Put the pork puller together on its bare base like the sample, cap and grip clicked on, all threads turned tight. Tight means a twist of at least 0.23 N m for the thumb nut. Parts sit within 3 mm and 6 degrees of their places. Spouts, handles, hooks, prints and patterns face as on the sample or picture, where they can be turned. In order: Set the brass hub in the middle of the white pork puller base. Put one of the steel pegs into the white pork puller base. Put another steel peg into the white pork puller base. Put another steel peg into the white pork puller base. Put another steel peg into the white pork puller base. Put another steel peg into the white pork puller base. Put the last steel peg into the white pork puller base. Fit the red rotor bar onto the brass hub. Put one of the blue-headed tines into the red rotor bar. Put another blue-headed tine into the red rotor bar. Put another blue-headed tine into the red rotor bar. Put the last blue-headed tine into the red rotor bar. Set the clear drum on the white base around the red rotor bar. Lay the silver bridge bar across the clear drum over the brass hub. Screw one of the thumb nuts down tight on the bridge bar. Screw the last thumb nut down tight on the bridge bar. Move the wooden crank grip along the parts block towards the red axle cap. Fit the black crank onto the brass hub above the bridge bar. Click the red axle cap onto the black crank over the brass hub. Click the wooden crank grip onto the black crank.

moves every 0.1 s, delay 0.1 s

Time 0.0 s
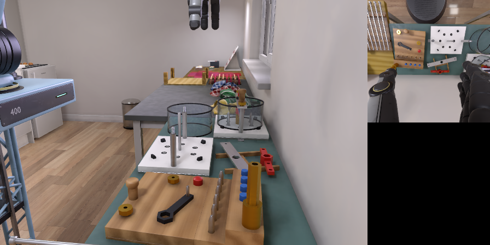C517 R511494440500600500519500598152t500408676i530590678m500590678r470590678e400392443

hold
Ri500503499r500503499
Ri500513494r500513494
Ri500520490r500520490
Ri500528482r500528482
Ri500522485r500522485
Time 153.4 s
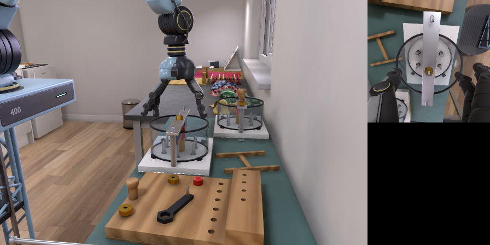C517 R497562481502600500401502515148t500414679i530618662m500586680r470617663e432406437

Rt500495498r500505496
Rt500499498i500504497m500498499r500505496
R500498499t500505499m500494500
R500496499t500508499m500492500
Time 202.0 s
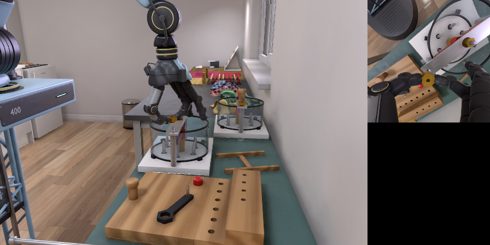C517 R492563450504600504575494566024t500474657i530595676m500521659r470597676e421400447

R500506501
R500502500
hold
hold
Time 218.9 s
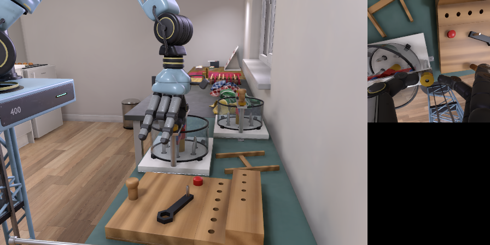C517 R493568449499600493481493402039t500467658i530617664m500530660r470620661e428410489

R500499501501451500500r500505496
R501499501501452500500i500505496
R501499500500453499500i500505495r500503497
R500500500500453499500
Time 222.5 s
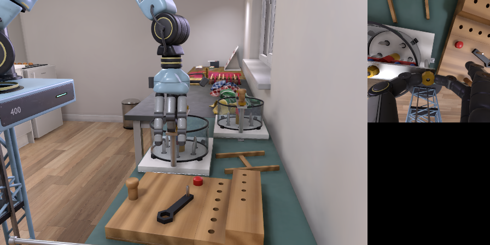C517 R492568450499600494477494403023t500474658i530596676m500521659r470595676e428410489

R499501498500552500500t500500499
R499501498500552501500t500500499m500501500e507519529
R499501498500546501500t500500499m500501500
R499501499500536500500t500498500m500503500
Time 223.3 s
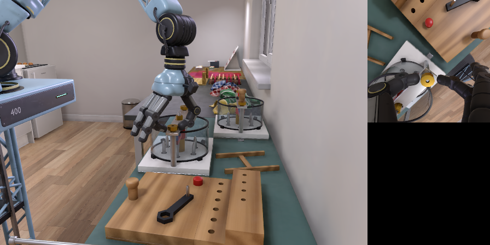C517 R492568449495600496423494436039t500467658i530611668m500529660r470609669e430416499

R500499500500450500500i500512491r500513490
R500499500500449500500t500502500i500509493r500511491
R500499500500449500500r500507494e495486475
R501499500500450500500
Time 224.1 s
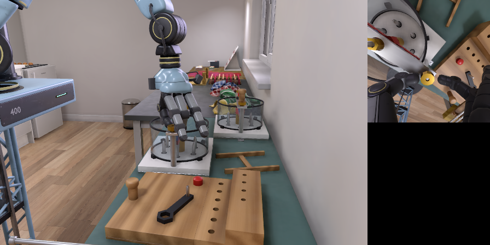C517 R493568449504600494560493420039t500468658i530624657m500530660r470624657e426405475

R501500501500454499500
R500500500500454500500
R500499501501454500500
R500499500501455500500t500501500
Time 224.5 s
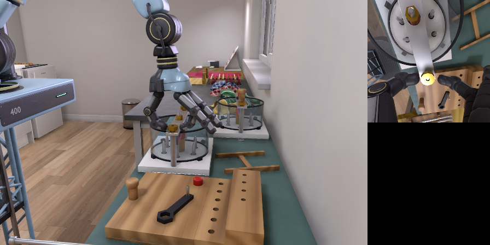C517 R493568450507600499597493479039t500468658i530625657m500530660r470625657e425402462

R499500500500456500500t500504500m500496500
R499501501500456500500t500508500m500493500e501499477
R500500500501457500500t500511500m500490500
R500500500501462500500t500499500m500499500
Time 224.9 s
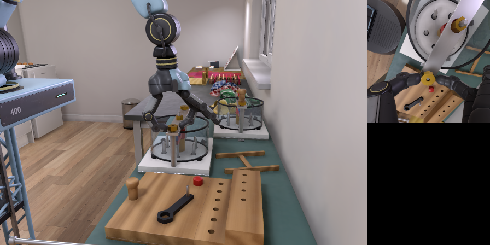C517 R493568450507600503589493544028t500473658i530625657m500524660r470625657e426402451

R500500499500475500500t500501499i500497503m500497498r500497503
R501500500500501500500t500504496i500493506m500491494r500495505
R501500500501524500500t500510495m500484492r500493506
R500500500500538500500i500492506r500492506
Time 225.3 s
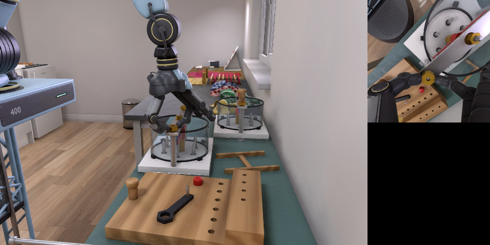C517 R493568450507600504587492548024t500474657i530619662m500522658r470621660e426402450

R500499500500544500500t500511495i500492506m500484493r500492506
R500499500500545500500t500511496i500492506r500492506
R500499499500545500500i500492505r500492505
R500500499500546500500t500512495i500492505m500484493r500492505e500504532
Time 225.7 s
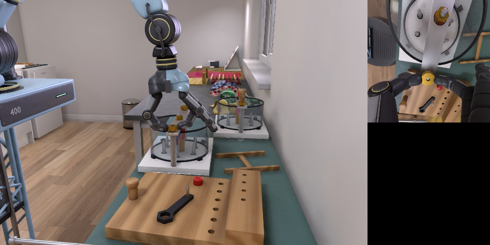C517 R493568450507600500598493483023t500474657i530611668m500521658r470611668e425402460

R500500499500546500500i500492505r500492505
R500500499499546501500i500492505r500492505
R501500499499547501500i500492504r500492505
R501500499499547500500
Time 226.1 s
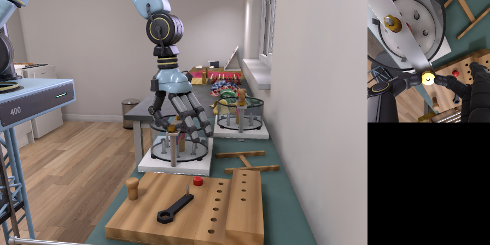C517 R493568450504600495563493423023t500475657i530601674m500521659r470602673e426405474

R500500498500547500500
R500500498500548500500i500496501
R500501498500549500500t500508497i500498501m500489495
R500501498499550501500t500502499i500501500m500497499
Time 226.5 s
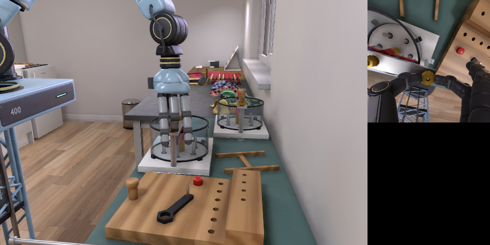C517 R492568450501600494495494400023t500474657i530596676m500521659r470599675e427409486

R500500498500551501500t500499500m500500501r500501500
R500501498500551500500m500501500
R500501498500551500500
R500501498500545501500t500500499m500501499e507518526
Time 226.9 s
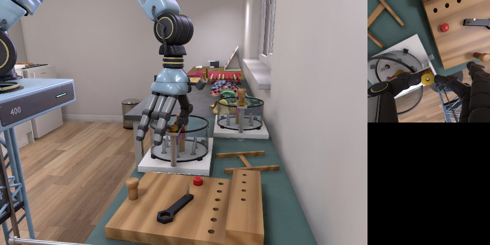C517 R492568450496600496426494433026t500472658i530598675m500522659r470600675e429415498

R499501498500536501500t500497499m500503499
R499501499500513501500t500494500i500510494m500508500r500508495
R500501499500486500500t500493501i500516490m500508501r500515490
R500500499500466500500t500496500i500516490
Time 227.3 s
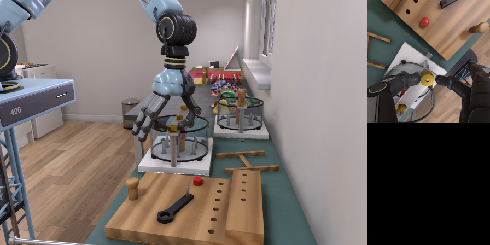C517 R492568449495600497414494449037t500468658i530605671m500528659r470606671e430418502

R500499499500454500500t500499500i500516489m500502501r500512492
R500499500500449500500t500501500i500512491r500512491
R500499500500449500500i500509493r500510492
R500499501500449500500r500507494
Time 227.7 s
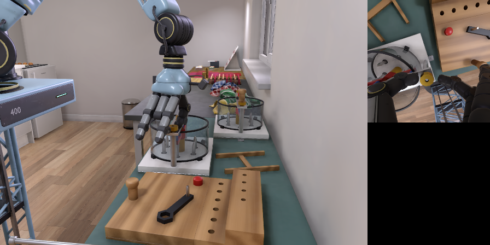C517 R492568449498600493471493405040t500467657i530622659m500530660r470621660e428411491

R501499501501450500500
R501499500501451500500i500501499
R500499500500453499500r500501499
R500500501500453499500
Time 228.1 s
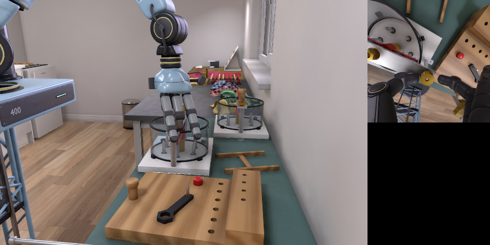C517 R493568449504600494544493411040t500467658i530624658m500530660r470624658e426406478

R500500501500453500500
R501500500501454500500r500502498e499494473
R500499500501454500500i500502498
R499499501500455500500
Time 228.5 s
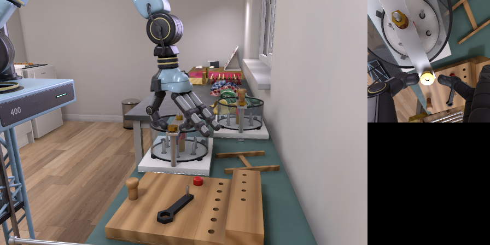C517 R493568450507600498592493462039t500467658i530623658m500530660r470623659e425403466

R499500500500455500500t500501500r500502498
R500501500500455500500t500505500i500502498m500496500
R500500500501456500500t500508500m500492500
R499499500501457500500t500511500m500490500
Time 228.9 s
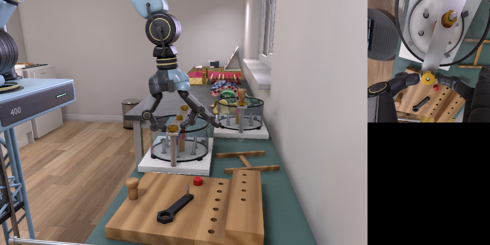C517 R493568450507600502595493529033t500470658i530622659m500527660r470622659e425402454

R499500500500462500500t500499500i500502498m500499500r500502498
R500500500500471500500t500500498i500500499m500497497r500500499
R501500500501485500500t500504496i500497502m500490493r500497502
Rt500512495i500494505m500482491r500494505
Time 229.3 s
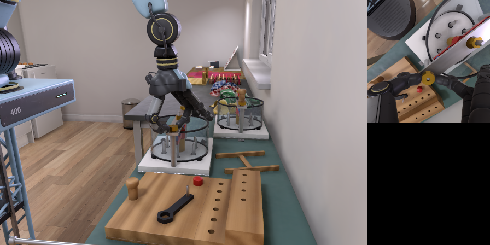C517 R493568450506600505574492567026t500473657i530619662m500522658r470619662e426402447

Ri500494505m500484493r500494505
Rt500511496i500495504m500484494r500495504
R500500500500505500500t500514494i500496503m500479490r500496503
R500500500500516500500t500517492i500496503m500475486r500496503
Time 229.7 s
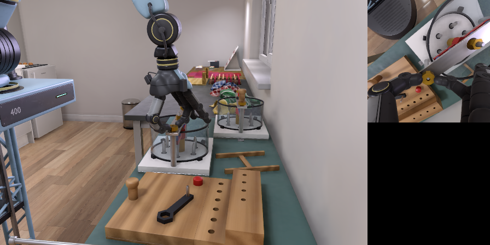C517 R493568450506600505576492565023t500475657i530612668m500521658r470612668e426402447

R500500500500528500500t500517491m500474485
R500500500500538500500t500518491i500498501m500473485r500498501
R500500499500545501500
R500500499500547501500
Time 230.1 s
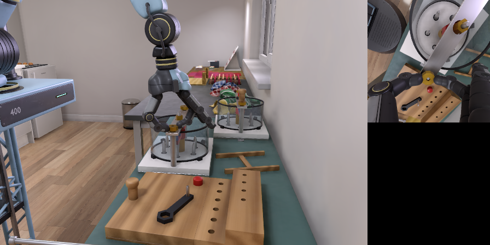C517 R493568450507600502598492516022t500475657i530608670m500521658r470608670e425402455

R501501499500547501500i500497502r500497502
R501501499499547500500i500495503m500474486r500495503e502504533
R501501499499547500500
R500501499500547501500
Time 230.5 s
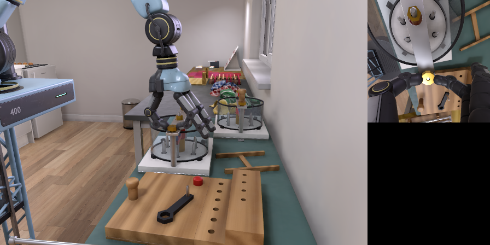C517 R493568450507600497585492447022t500475657i530604672m500520658r470604672e425403468

R500501498500547501500
R501501498500547501500t500517491i500498501m500475487r500498501
R500501498499547500500e504512533
R500501498499548500500
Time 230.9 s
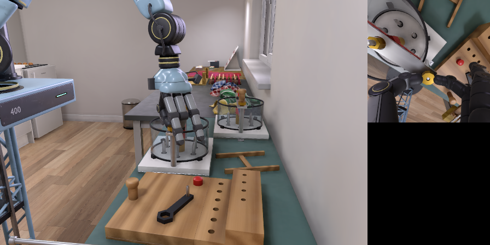C517 R492568450503600494530493405022t500475657i530602673m500520658r470602673e426407481

R500501498500547500500i500498501m500476487r500498501
R500502498501541501500t500517492m500476487
R500502498500530501500i500498501r500498501
R501502497500516500500
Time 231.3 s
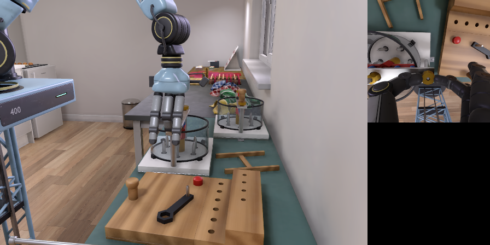C517 R492568450499600493474493404023t500474658i530601674m500521659r470601674e427411491

hold
R501502497
hold
Rt500511495i500499500m500484493r500499500
Rt500502499i500499500m500496499r500499500
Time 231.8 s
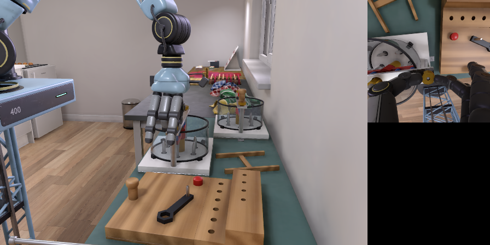C517 R492568450499600493471493405024t500474658i530599675m500521659r470599675e427411491

Rt500499500i500501500m500499500r500501500
Ri500501500m500501500r500501500
Rt500499500
Rm500501500
Rt500497499m500504500
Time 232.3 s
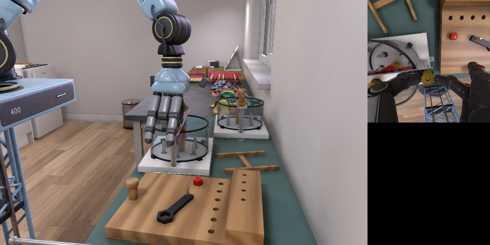C517 R492568449499600493469493405028t500471658i530600675m500523659r470600674e427411491

Rt500493501i500511493m500509501r500511493
Ri500517488r500517488
Rt500495500i500518488r500518488
Rt500499499i500514489m500502500r500514489
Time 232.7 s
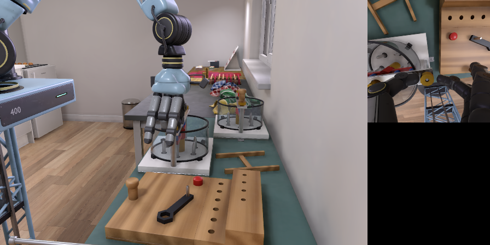C517 R493568449499600494468494405041t500466658i530611667m500530660r470611667e428411491

Rt500501499i500509493r500509493
Rt500502500i500505496r500505496
hold
Ri500504496r500504496
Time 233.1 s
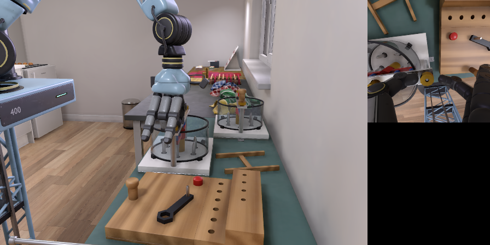C517 R493568449499600494469494405042t500466658i530622660m500531660r470622660e428411491

hold
R500497500
R500492500i500501499r500501499
R499487499t500499500m500501500
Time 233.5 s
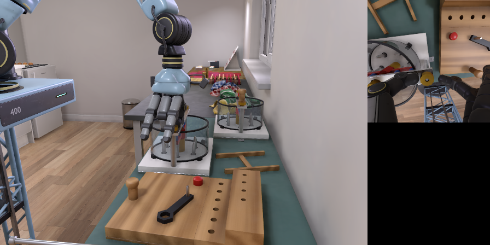C517 R493567449499600494469493405041t500467658i530624657m500531660r470624657e427411491

R497484496
R494485489
R489490476500501501500t500499500m500501500
R483497463
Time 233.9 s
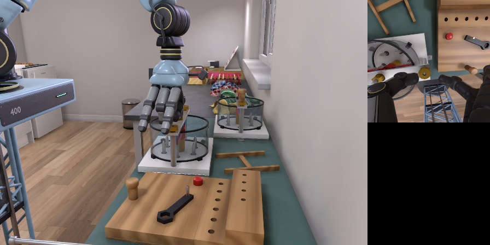C517 R491561446499600494468494405043t500466658i530624657m500532660r470624657e422407487

R478504453500501500500e505496478
R474509449500501500500
R474513449
R477516451499501500500e519504476
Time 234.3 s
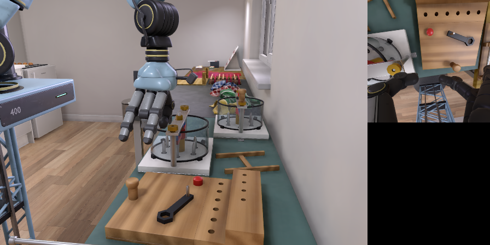C517 R481563425498600494467494406043t500466658i530624657m500532660r470624657e426405475

R478519456e523509480
R481522463500501501500e527514484
R485524471e526515485
R490523479499501500500
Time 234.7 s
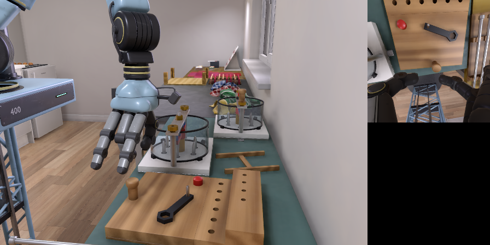C517 R472572407497600494466494406044t500466658i530624657m500533660r470624657e437411467

R494518488
R497512496
R499506500
R500501500
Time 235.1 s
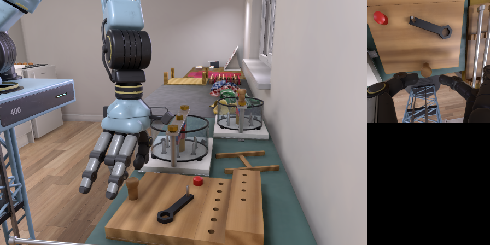C517 R469580402497600494465493406044t500466658i530624657m500533660r470624657e442413462

hold
hold
hold
R500504501
R500509501
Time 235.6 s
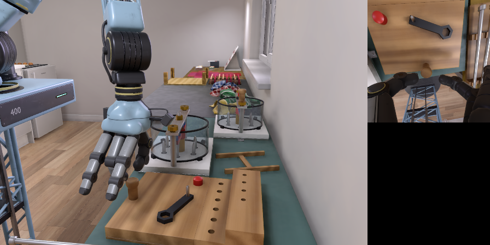C517 R469580402498600493465493406044t500466658i530624657m500533660r470624657e442414462

R501514501
R501517501t500503500m500498500
R500518501t500506500m500495500
R500517500t500506500
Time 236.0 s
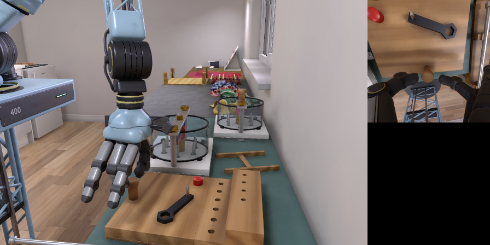C517 R470586403497600493465493406042t500466658i530624657m500532660r470624657e447417459

R499513500t500505500m500495500
R500509500t500503500m500495500
R500504500t500503500m500495500
Rm500495500
